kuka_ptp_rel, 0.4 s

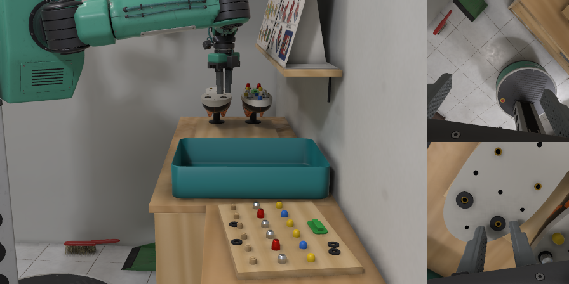R joints 99 29 -103 91 -83 81 -45, 630 -116 172, 0 0 -100, 97 26 0, 29. L joints 143 53 -125 94 120 -98 34, 553 373 436, 0 0 -100, 0 -100 0, 110. Torso joints 610. Base. Camera -349 -1546 431, 53 81 -24, 84 -55 0

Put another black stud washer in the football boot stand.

R: PTP_REL {A1 4.16, A2 11.31, A3 -0.57, A4 11.12, A5 0.86, A6 1.87, A7 0.71}
L: PTP_REL {A1 -0.07, A2 -0.05, A3 -0.01, A4 -0.03, A5 -0.01, A6 0.06, A7 -0.01}
